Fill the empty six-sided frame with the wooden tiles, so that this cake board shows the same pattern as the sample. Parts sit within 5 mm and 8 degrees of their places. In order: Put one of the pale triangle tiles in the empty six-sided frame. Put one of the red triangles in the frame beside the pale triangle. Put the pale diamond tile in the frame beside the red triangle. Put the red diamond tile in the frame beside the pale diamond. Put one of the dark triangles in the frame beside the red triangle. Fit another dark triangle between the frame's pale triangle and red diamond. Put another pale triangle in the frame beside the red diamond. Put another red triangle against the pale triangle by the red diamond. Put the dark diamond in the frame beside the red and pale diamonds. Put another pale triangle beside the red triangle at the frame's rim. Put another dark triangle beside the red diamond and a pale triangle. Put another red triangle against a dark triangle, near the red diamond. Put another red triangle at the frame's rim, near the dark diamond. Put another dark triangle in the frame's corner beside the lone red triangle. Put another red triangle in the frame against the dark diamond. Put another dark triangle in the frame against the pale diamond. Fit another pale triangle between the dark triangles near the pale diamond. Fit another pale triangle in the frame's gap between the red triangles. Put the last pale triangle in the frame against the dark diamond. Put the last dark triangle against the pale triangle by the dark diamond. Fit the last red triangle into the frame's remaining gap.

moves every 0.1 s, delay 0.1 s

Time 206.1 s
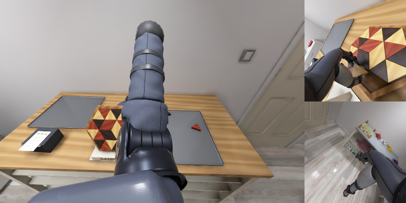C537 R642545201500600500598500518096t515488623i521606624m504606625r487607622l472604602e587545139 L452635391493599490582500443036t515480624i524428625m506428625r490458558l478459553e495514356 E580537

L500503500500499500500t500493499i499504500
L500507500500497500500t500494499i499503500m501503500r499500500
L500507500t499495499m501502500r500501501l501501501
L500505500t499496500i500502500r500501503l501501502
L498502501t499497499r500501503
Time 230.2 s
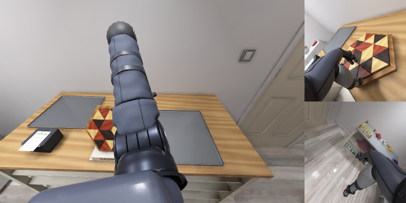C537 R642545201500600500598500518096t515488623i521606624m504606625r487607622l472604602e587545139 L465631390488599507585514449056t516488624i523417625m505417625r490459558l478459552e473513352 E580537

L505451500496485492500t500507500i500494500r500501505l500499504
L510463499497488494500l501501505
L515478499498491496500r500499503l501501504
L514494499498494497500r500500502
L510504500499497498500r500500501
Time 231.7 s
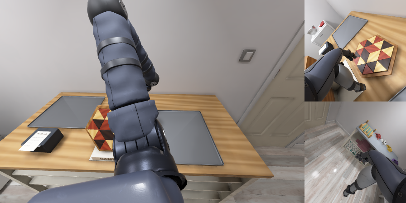C537 R642545201500600500598500518096t515488623i521606624m504606625r487607622l472604602e587545139 L473611389500600500596500473084t515502624i523404625m506404625r490460566l479461559e470500341 E580537

hold
hold
hold
hold
hold
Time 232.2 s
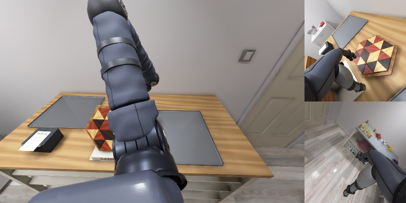C537 R642545201500600500598500518096t515488623i521606624m504606625r487607622l472604602e587545139 L473611389500600500596500473084t515502624i523404625m506404625r490460566l479461559e470500341 E580537

done
